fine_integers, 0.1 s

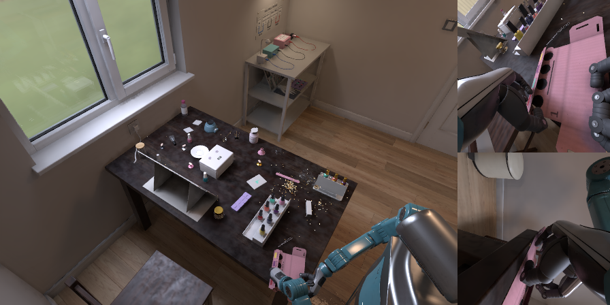R 369 -5 753, 76 14 -63, -18 98 0, 23, tips 16 21 106, 16 74 108, 6 43 74. L 454 31 764, -4 3 -100, -83 56 5, 22, tips 17 -21 106, 17 -72 108, 6 -44 74. Base. Camera 454 541 2058, 31 -64 -71, -90 -44 0
36903,-510,75316,-2010,22455,924,2266,1638,2084,10630,1635,7351,10813,619,4347,7403,45443,3052,76432,14617,-27556,-627,2183,1681,-2110,10629,1657,-7230,10759,630,-4357,7430,0,0,0

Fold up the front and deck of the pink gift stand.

36750,-735,74169,-2014,22604,886,2471,2538,1899,10890,1636,7384,10877,621,4338,7405,45036,2970,75732,14601,-27548,-656,2131,1648,-2108,10637,1655,-7076,10738,626,-4346,7497,5,-18,-1
